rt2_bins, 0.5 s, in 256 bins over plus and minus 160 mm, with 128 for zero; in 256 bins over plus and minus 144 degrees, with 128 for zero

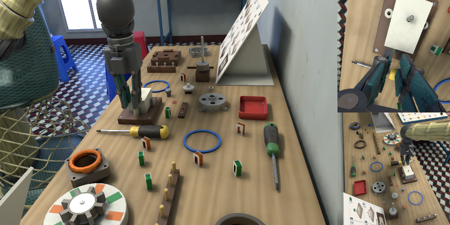R 540 -665 82, 1 0 -100, 94 -34 1, 17. Camera 562 -1341 423, 10 86 -51, 98 -16 -8

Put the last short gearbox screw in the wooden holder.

0 129 128 111 128 128 128 216
